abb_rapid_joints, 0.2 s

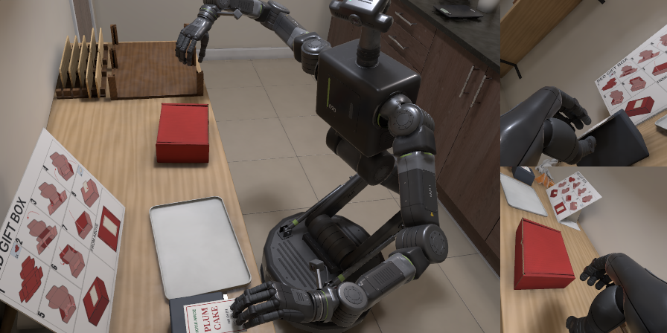R joints 86 99 -55 111 115 -61 -17, 423 -405 180, 22 13 -97, 83 49 26, 58, tips 15 10 124, 21 83 125, 4 83 125, -13 83 121, -28 86 109. L joints 43 49 -15 66 147 -25 -94, 695 452 80, 86 -26 -44, -43 12 -90, 18, tips 15 -30 124, 21 -62 126, 4 -63 125, -13 -62 122, -27 -65 109. Torso joints 191. Base. Camera 965 861 853, -41 -65 -63, -87 48 7
T_ROB_R: MoveAbsJ [86.3,98.6,-54.6,111.1,114.8,-60.7,-16.8], vmax, fine, tool0;
T_ROB_R: g_MoveTo 57.8;
T_ROB_R: Set_thumb [14.7,10.4,124.4];
T_ROB_R: Set_index [21.4,83.1,125.3];
T_ROB_R: Set_middle [3.7,83.3,125.1];
T_ROB_R: Set_ring [-12.7,83.4,121.4];
T_ROB_R: Set_little [-27.7,85.8,109.3];
T_ROB_L: MoveAbsJ [42.9,49.2,-14.5,66.5,147.0,-25.1,-93.6], vmax, fine, tool0;
T_ROB_L: g_MoveTo 17.9;
T_ROB_L: Set_thumb [15.3,-29.6,123.8];
T_ROB_L: Set_index [20.9,-62.0,125.5];
T_ROB_L: Set_middle [4.0,-62.8,125.1];
T_ROB_L: Set_ring [-12.7,-61.7,122.0];
T_ROB_L: Set_little [-27.3,-64.5,109.4];
Set_torso [190.8];
Set_base [0.0,0.0,0.0];

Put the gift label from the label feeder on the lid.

T_ROB_R: g_MoveTo 58.1;
T_ROB_R: Set_thumb [14.6,10.3,124.3];
T_ROB_R: Set_index [21.2,82.5,125.6];
T_ROB_R: Set_middle [3.7,83.3,125.0];
T_ROB_R: Set_ring [-12.7,82.9,121.4];
T_ROB_R: Set_little [-27.7,86.0,108.8];
T_ROB_L: MoveAbsJ [42.8,49.2,-14.4,66.5,147.0,-25.2,-93.6], vmax, fine, tool0;
T_ROB_L: g_MoveTo 11.5;
T_ROB_L: Set_thumb [15.3,-32.5,124.8];
T_ROB_L: Set_index [20.9,-57.1,125.5];
T_ROB_L: Set_middle [4.0,-57.8,125.1];
T_ROB_L: Set_ring [-12.7,-55.7,122.0];
T_ROB_L: Set_little [-27.3,-59.5,109.4];
